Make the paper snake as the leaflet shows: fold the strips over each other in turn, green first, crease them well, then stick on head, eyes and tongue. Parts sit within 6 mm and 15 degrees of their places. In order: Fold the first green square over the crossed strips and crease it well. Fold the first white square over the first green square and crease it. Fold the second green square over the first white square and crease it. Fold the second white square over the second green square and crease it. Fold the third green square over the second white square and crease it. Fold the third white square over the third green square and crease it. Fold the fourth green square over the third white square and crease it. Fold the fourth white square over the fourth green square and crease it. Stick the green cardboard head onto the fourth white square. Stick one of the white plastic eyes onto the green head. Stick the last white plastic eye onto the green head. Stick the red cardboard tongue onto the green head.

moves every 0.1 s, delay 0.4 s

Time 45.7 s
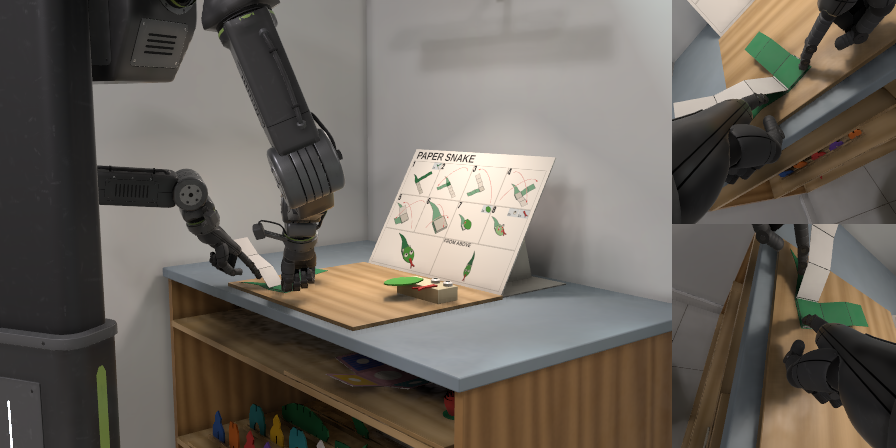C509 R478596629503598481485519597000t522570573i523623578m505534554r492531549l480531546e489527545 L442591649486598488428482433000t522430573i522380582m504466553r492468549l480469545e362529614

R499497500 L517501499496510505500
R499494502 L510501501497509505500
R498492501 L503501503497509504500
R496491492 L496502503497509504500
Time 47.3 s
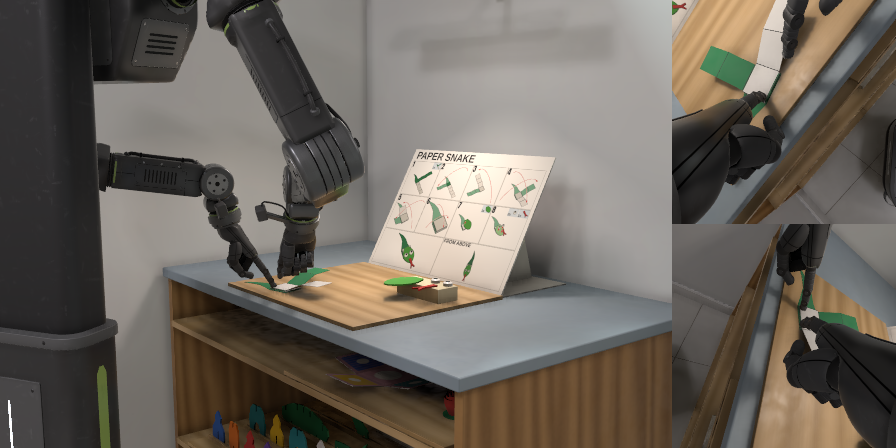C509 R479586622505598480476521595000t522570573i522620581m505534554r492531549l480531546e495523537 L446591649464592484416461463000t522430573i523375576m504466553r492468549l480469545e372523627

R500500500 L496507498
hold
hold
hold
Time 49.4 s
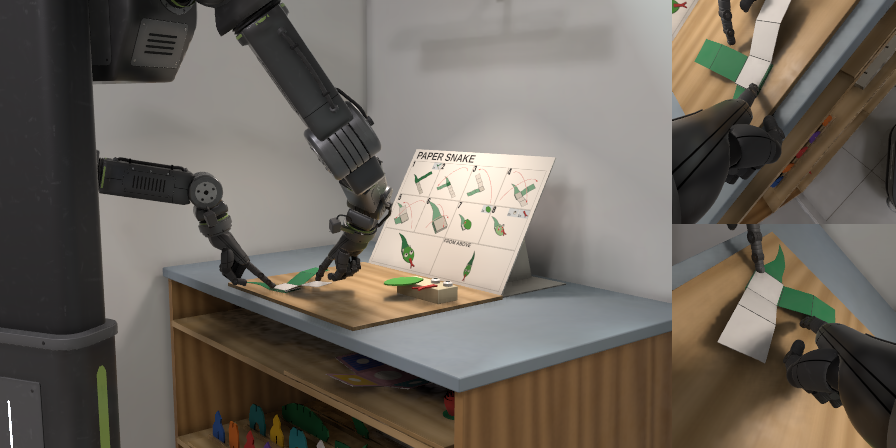C509 R501595646507599488446514583000t522570573i522620581m505534554r492531549l480531546e502518567 L443594648468594485414465462000t522430573i523369565m504466553r492468549l480469545e368525625

R491481493493499495500 L503504504503505495500
R487482489493498495500 L501508505505507491500
R483485487492498495500 L500509505505507489500
R480489485492498495500 L499507503503505493500
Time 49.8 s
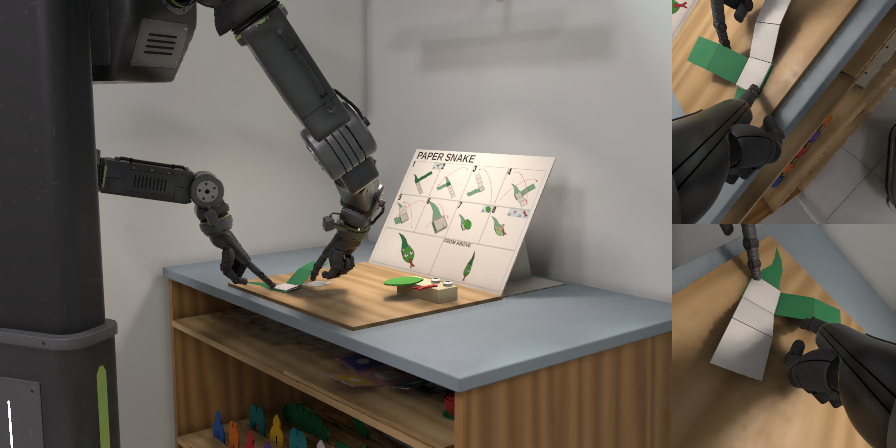C509 R499593649508599487446515583000t522570573i522619583m505534554r492531549l480531546e501518569 L443594648468593485414464462000t522430573i523370567m504466553r492468549l480469545e369525626

R478492485492498495500
R480497486492498495500 L500501500
R484500489493498495500 L501498500
R490501493493497495500 L502495500
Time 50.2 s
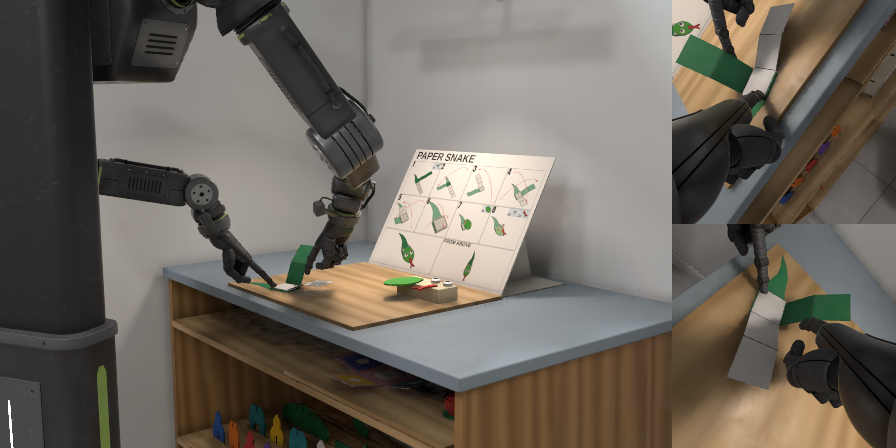C509 R496588646514597480446525580000t522570573i521619583m505534554r492531549l480531546e503517567 L445595650478597492409476466000t522430573i522375576m504466553r492468549l480469545e365525625

R495500498494497496500 L502493501500499501500
R500501501495498496500 L497492502500493501500
R503503504495498496500 L491493502500486501500
R506504506496498497500 L490494501500486501500
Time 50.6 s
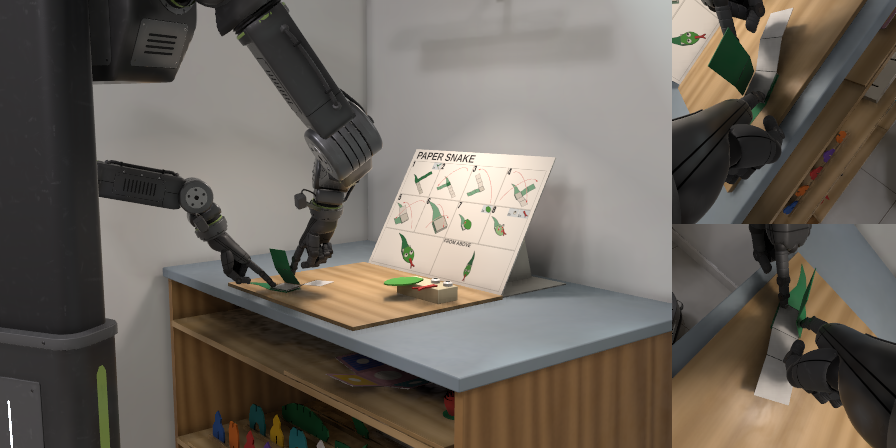C509 R490586642519594473446534577000t522570573i522620582m505534554r492531549l480531546e502518566 L445595651481598493407480468000t522430573i522376577m504466553r492468549l480469545e364525625

R508503508497498497500 L493495499500490500500
R507502507498499498500 L497495499500494500500
R505501505498499498500 L498496499500496500500
R504505501 L499496498500497500500
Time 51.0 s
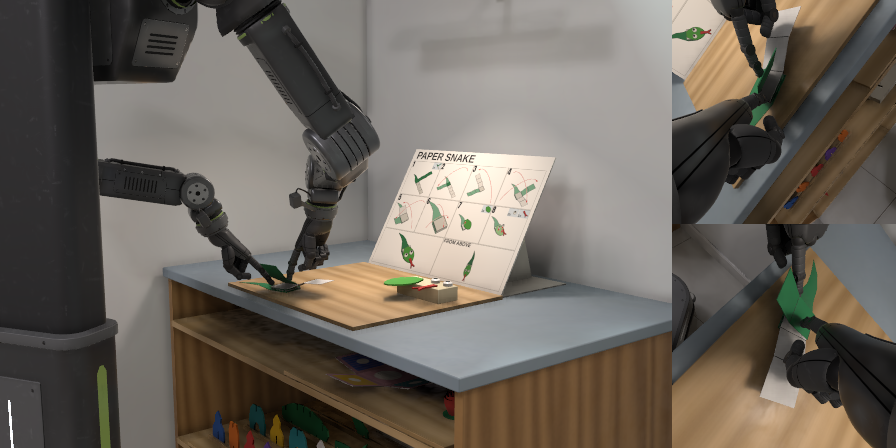C509 R489587641525591466446542573000t522570573i522620581m505534554r492531549l480531546e501518569 L445593652481598492410479462000t522430573i522379581m504466553r492468549l480469545e363525625

R505509496499500499500 L499496498500497500500
R507512493 L499496498
R507514491 L500496498500498500500
R506513492 L504498497500502500500
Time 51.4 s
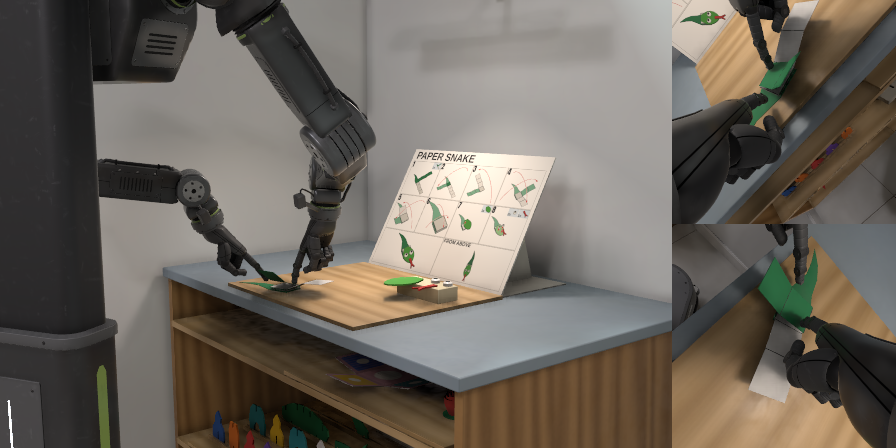C509 R491588644528589464445546570000t522570573i522620581m505534554r492531549l480531546e500517574 L443591652482598490414479453000t522430573i522379581m504466553r492468549l480469545e362526623

L509501496500505500500
L513505496500509500500
L513508496500509500500
L507509497500507500500
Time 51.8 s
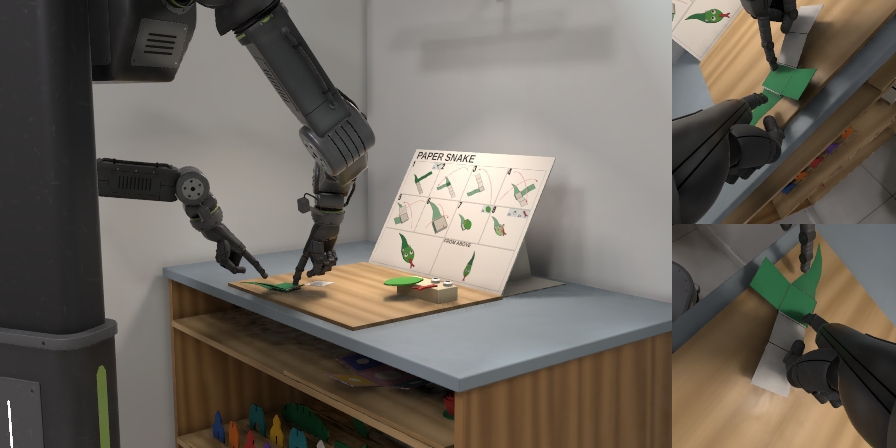C509 R493590642527589464445545570000t522570573i524625575m505534554r492531549l480531546e500517574 L443590651482598489415479451000t522430573i522379581m504466553r492468549l480469545e361526622

L501510497
L496510497
L495510497
L496508498
